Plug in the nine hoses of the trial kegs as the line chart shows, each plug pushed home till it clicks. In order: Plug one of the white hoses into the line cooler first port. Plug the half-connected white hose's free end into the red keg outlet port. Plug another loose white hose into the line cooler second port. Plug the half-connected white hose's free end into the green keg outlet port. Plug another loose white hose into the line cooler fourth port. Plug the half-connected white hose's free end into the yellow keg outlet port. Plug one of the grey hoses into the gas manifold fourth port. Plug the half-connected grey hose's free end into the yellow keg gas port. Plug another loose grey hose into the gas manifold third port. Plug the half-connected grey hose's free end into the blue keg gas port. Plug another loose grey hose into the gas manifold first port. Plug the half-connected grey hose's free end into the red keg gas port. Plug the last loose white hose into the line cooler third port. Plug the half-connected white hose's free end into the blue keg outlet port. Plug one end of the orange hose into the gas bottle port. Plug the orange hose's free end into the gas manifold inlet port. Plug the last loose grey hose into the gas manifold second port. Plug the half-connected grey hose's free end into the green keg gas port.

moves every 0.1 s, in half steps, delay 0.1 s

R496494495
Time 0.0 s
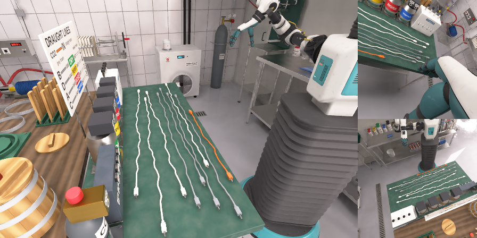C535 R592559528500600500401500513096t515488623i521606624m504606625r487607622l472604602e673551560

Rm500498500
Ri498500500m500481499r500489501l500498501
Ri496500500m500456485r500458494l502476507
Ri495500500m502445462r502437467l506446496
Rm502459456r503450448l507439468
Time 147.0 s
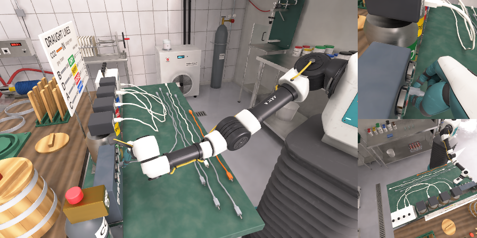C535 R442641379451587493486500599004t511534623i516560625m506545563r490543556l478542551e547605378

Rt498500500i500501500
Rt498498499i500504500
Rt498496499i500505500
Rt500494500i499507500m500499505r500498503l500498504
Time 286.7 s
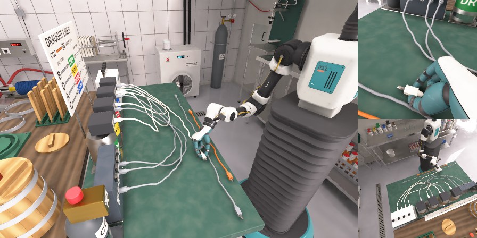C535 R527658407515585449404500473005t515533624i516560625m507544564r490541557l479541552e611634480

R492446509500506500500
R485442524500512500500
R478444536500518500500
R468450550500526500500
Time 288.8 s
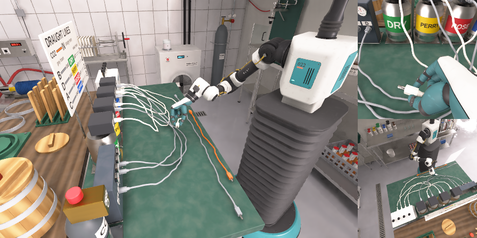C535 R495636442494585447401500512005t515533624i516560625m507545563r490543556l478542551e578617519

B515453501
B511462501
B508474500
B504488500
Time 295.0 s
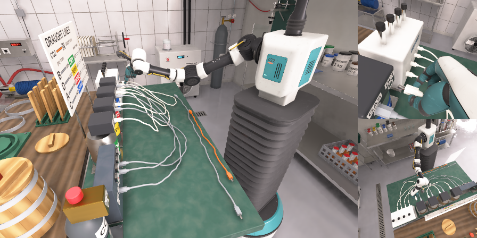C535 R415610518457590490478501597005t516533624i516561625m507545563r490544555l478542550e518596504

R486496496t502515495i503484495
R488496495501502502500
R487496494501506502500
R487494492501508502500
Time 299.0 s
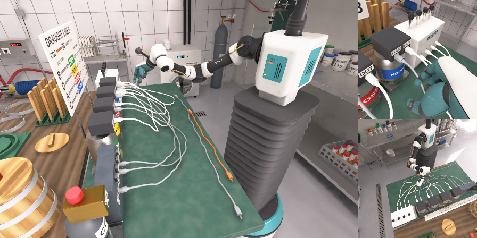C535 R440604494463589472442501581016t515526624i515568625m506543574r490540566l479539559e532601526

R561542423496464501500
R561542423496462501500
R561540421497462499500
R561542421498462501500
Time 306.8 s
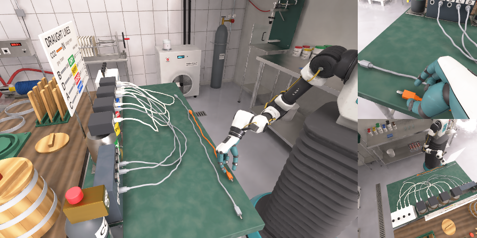C535 R551654379513585449403500475016t515526624i515568625m506543574r490540566l479539559e632629458

R501520496
R501510497
R502504499
R502500499
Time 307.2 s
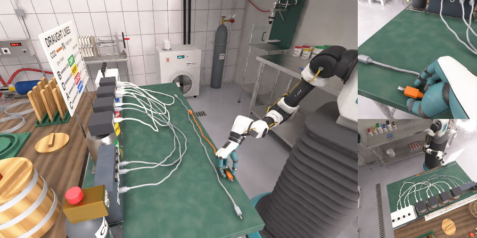C535 R552659378513585449403500475016t515526624i515568625m506543574r490540566l479539559e635631455

hold
Rt500504500i500495500
hold
Rt500504500i501495500
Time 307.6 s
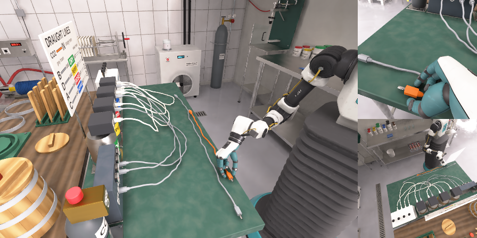C535 R552659378513585449403500475013t515527624i515566625m506543574r490540566l479539559e635631455

Rt500504500i501495500
Rt500504500i501495500
Ri500495500
Rt500506498i501493498
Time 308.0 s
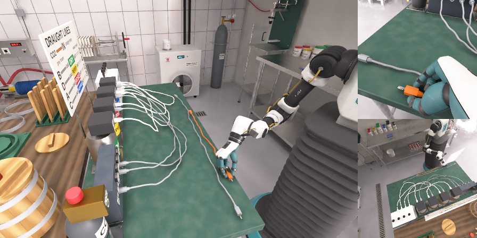C535 R552659378513585449403500475007t516531625i516561626m506544574r490540566l479539559e635631455

Rt501519493i503481492m500500497r500500497l500501498
Rt503531487i506471485l501500497
Rt502526490i504476489m500500497r500500497l501501497
Rt502517494i503485494m500500497r500500497l501501497
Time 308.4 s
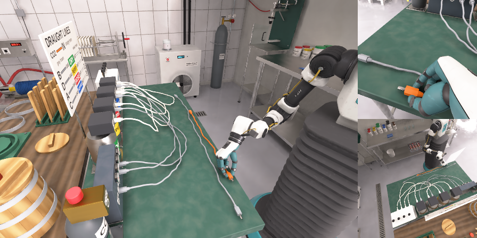C535 R552659378513585449403500475005t515532624i516559625m506544572r490540563l479539557e635631455

Rt502515495i502487495m500500497r500500497
Rm500500497r500500497l500500498
Rt502514496m500500497r500500497l500500498
hold
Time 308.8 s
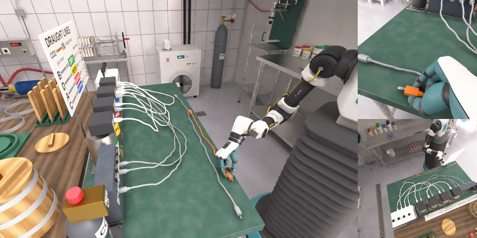C535 R552659378513585449403500475005t515532624i516560625m506544568r490540560l479540554e635631455

R501496497m500500497r500501497l500501498
R501488497
R501478497t502515495m500500497
R497462499m500501498r500501499l500501499
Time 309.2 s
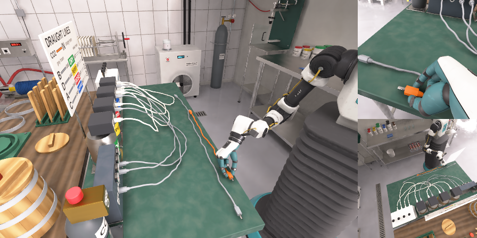C535 R552658378513585449403500475005t515532624i516560625m507544565r490541557l479541552e635631455

R493446498500504500500
R484436495500512500500
R476432491500518500500r499501499
R467432490502524499500
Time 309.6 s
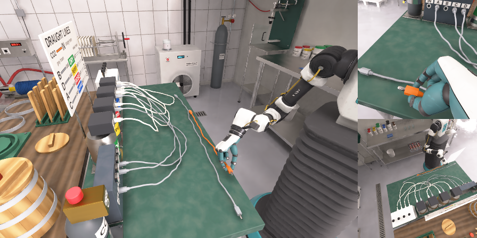C535 R549648378510585448402500481006t515532624i516560625m507545563r490542556l478542551e631630456

R458432488502530499500
R453434486500536500500t503516495i503484494
R451434486501538502500t503520493i503481492
R451432486501538502500t503523491i503478490
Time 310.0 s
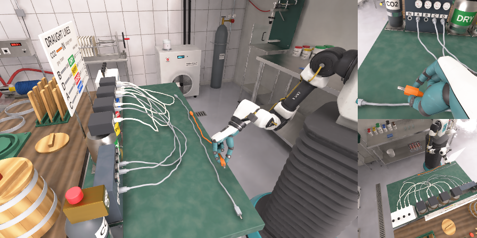C535 R540634376498585447400500503006t516532624i517560625m507545563r490543556l478542551e624633443

R451434486502536499500t504526489i504475488
R449432485502538499500t504529487i505472487
R449434485502538499500t504532485i506469484
R453436486501536502500
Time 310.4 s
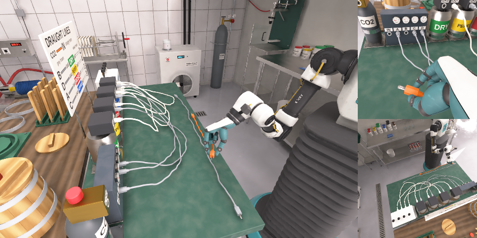C535 R528620373485585449405500530005t516533624i516560625m507545563r490543556l478542551e616632421

R458440486501532502500
R470454491501524502500
R481470494500516500500t503524490i504475488m500500499
R493484498t502516494i502483493r500501499l500501499
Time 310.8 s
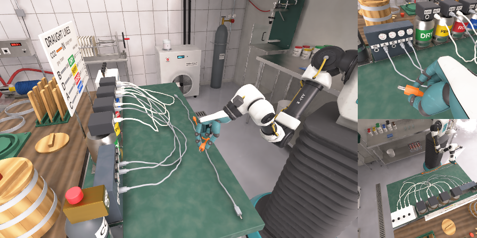C535 R520610371474585454413500548004t516533624i516560625m507545563r490543556l478542551e608626405

R499490498t502513496i502486495
hold
Rl500499500
hold
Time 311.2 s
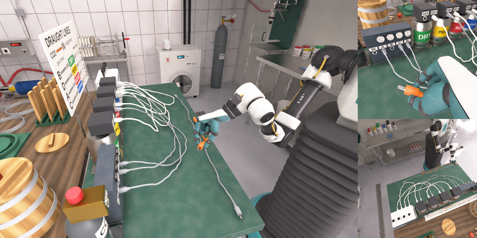C535 R519609371474585454414500550006t516532624i516560625m507545562r490543555l478543550e606625402

hold
R504498501
hold
hold
hold
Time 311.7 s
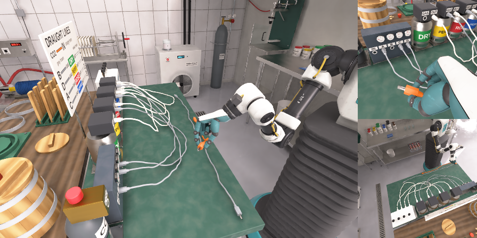C535 R519609371474585454413500550006t516532624i516560625m507545562r490543555l477542550e606625403

hold
hold
B502501500
B507503500
R502496499502502499500 B515506500
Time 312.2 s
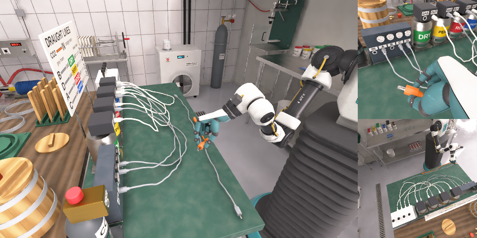C535 R519609371474585454413500550006t516532624i516560625m507545562r490543555l477542550e606625402

R501498496 B524510500
B532513500
B538516500
B543518500
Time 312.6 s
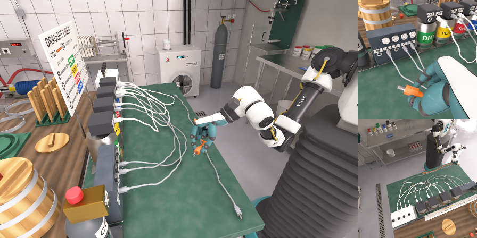C535 R514609363473585455414500551006t516532624i516560625m507545562r490543555l477542550e601625393

B546519500
B547519500
B547519500
B544518500
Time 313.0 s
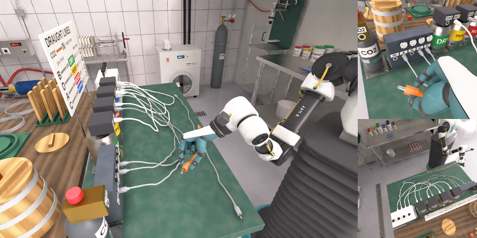C535 R503609345473585455414500551006t516532624i516560625m507545562r490543555l477542550e591625376

B539516500
B533514500
B525511500
B518508500
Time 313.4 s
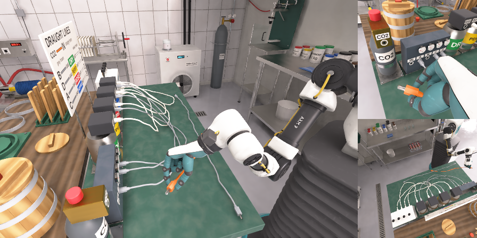C535 R494609329474585455414500551006t516532624i516560625m507545562r490543555l477542550e581625361

B509504499
hold
hold
hold
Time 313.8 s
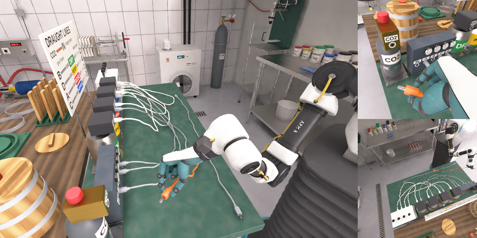C535 R491609325473585455414500551006t516532624i516560625m507545562r490543555l477542550e579625357

hold
hold
hold
hold
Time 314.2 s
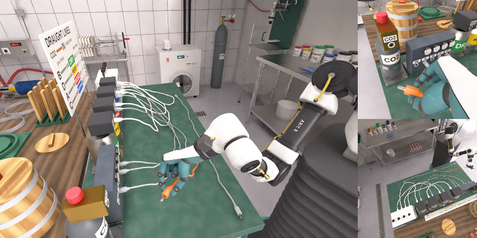C535 R491609325473585455414500551006t516532624i516560625m507545562r490543555l477542550e579625356

Rt503515495
hold
hold
hold
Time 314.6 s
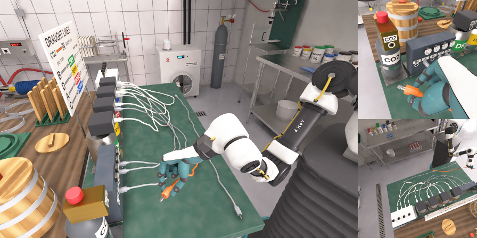C535 R491609325473585455414500551006t517532624i516560625m507545562r490543555l477542550e579625356

hold
hold
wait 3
R501494497500504500500
R497490497500510500500
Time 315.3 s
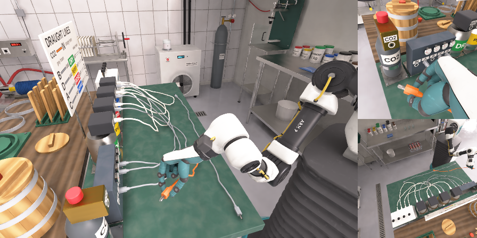C535 R491609325473585455414500551006t517532624i516560625m507545562r490543555l477542550e579625356

R492484496500520500500
R490478495500530500500
R487476492500534500500
R485476492501536502500t501514496
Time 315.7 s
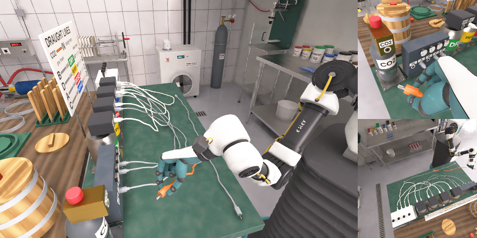C535 R489607325468585459422501562006t517532624i516560625m507545562r490543555l477542550e578622350

R485476492501538502500
R485474492500538500500
R485474492500538500500
R485476492500536500500
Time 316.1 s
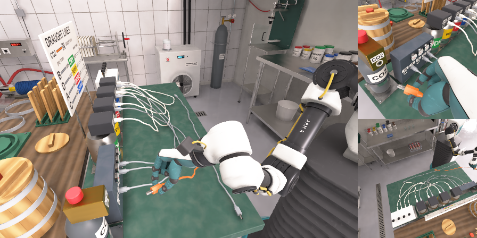C535 R485602324458585469441500581006t517532624i516560625m507545562r490543555l477542550e575616341

R484478490501534502500
R482482491501532502500
R480494492500528500500
R477506493500522500500
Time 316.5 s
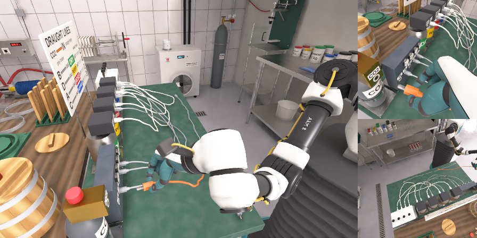C535 R481599322451585480463500593006t517532624i516560625m507545562r490543555l477542550e571608335

R474516492500516500500
R475522493500510500500
R482520495
R491516497
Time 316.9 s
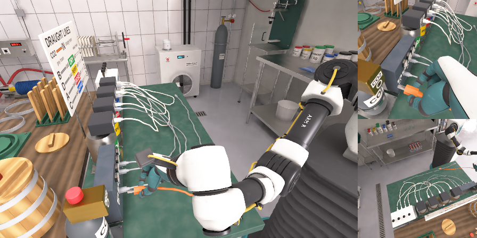C535 R475602321449585487475500597006t517532624i516560625m507545562r490543555l477542550e567603334

R497506497
hold
hold
hold
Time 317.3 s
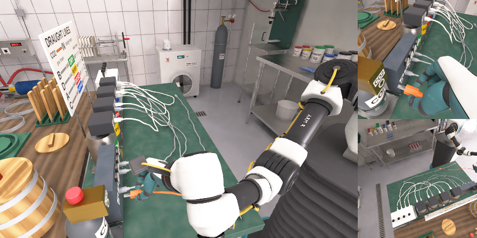C535 R473605320449585487475500597006t517532624i516560625m507545562r490543555l477542550e566603334

hold
hold
R504494499
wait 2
R503496501
hold
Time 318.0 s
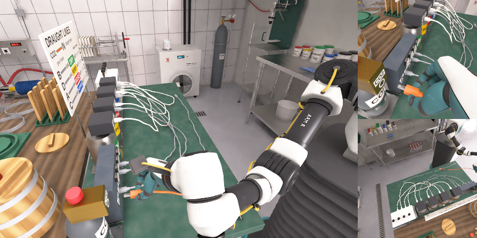C535 R473605320449585487475500597006t517532624i516560625m507545562r490543555l477542550e566603334

R502496499
R495500497501502496500t501515495
R486502494501502491500
R472506492505504488500
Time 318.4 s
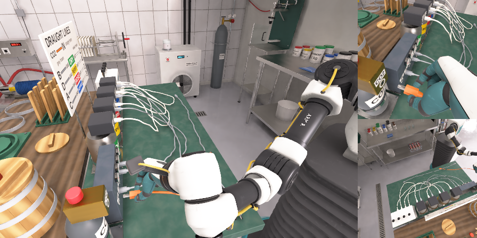C535 R472605320451586488476500597006t517532624i516560625m507545562r490543555l477542550e566602334

R463508491504504486500
R466504492503502489500t501517495i502483494
R473498494t502520493i503480492r500500501
R482496495t502519494i503481493
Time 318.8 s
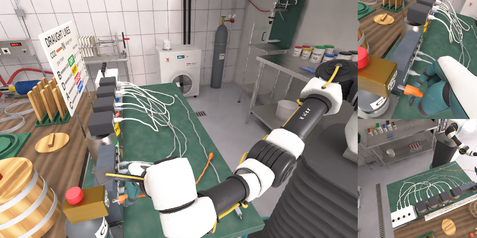C535 R465607319458590491478500598005t516532624i516560625m507545562r490543555l477542550e559592333

R486494496t501514495i502485494
R488496495500502500500
R486496494500504500500
R486496494500508500500
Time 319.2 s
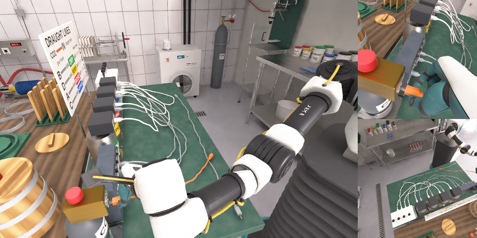C535 R461607318458591491479500598006t515532624i516560625m507545562r490543556l477542550e556587332

R486494494498508501500t504518494i503482493
R486494494499508503500t505522492i504478491
R486494494499508503500t507525490i505475489
R483494493501506502500t508528488i504472486
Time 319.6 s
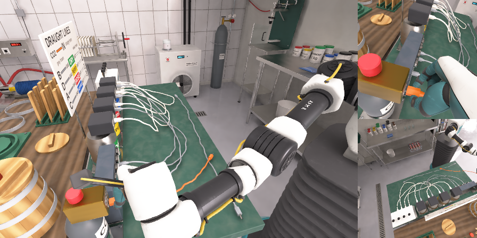C535 R459607317458590493485500599004t512533623i519560625m507545562r490543556l477542550e554579331

R483494493500506500500t510530487i504469484
R489496497t512532485i507468483
hold
Rt509531486
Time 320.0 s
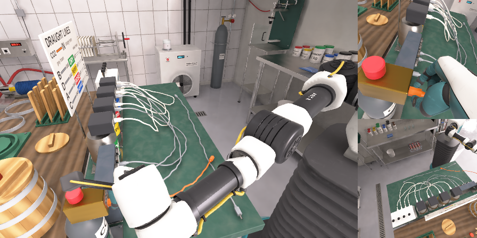C535 R458607316458591495488500599004t510534623i516560625m507545562r490543556l477542550e551567329

hold
hold
R496498499499492503500
R501498502499484503500
R503498503501482502500t507523491i504476489
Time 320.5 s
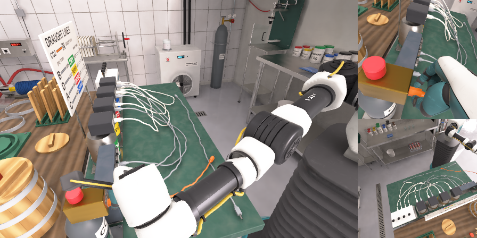C535 R457607316458591494487500599004t509534623i516560625m507545562r490543556l477542550e552570330

R503498503501488502500t501507498i501493498
Rt498499500i499502500
Rt497498499i498503500
Rt499495500i499505500m500500501
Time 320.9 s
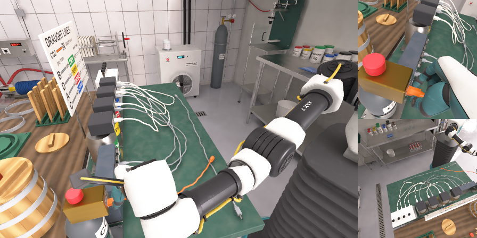C535 R458607317458590491479500598006t510532623i516561625m507545562r490543556l477542550e554581331

Rt503494500i499507500m500500502r500500503l500499501
Rt505494501i499504500m500498507r500498506l501498505
Rt504498501m500498508r500497507l502497505
R506494500t503500501m500499508r500498505l501499506
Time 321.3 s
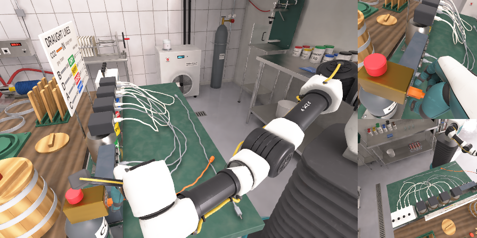C535 R457607317458590491479500598015t512526623i515568625m507544565r490543559l478540552e554581332

R508488499m500499503r500500502
R511482501m500500502r500500502l500500503
R520468504m500501502r500500502
R534458508m500501502l501500502
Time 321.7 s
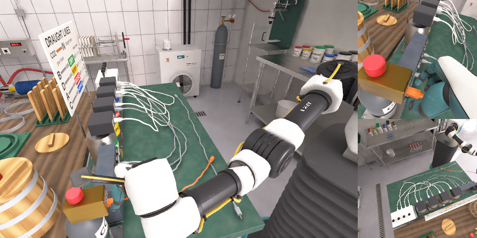C535 R458606317458590491479500598014t515526624i515568625m507542572r490541564l478539558e554582332

R549450514502500499500
R554456525503498497500
R545468542507494489500
R530484560513488483500
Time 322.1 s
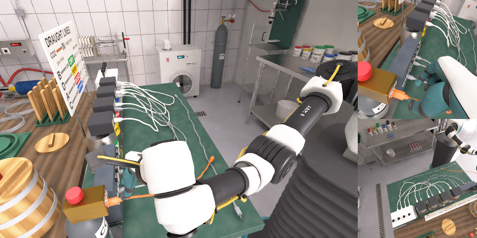C535 R467597320459591491478499598015t515526624i515568625m507543574r490541566l479539560e557588332

R516496577516484478500
R510506583517482475500r500499500
R509508585519482473500
R509512581520482472500t500499500i500501500
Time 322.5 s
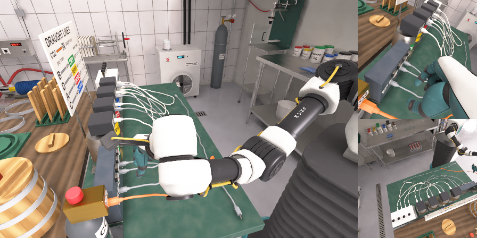C535 R471597335473596497467494594015t515526624i515568625m507543574r490541566l479539560e555594340

R510514583521482474500
R509518581519482475500
R507524580519482475500
R506528578519482473500
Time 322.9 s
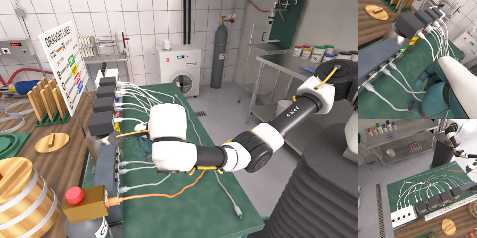C535 R473601353491599509453488588016t515525624i515569625m507543574r490540566l479539560e552599350

R508532577519482473500
R509534575519482475500
R509538575519482475500
R509538573519482475500
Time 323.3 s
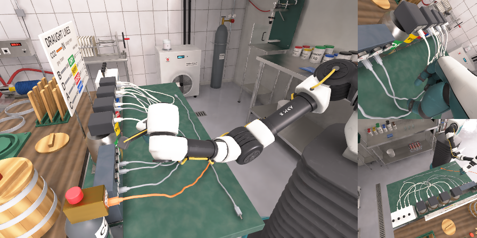C535 R474608370508597522440487579016t515525624i515569625m507543574r490540566l479539560e552603362

R508538569517482475500
R507534561516484478500
R506524544512488486500
R505514528508494491500
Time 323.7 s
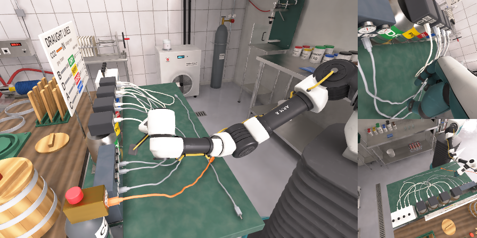C535 R476616384521591536428490569016t515525624i515569625m507543574r490540566l479539560e553607372

R504504513
R503498503502498499500
hold
R504496499500500500500
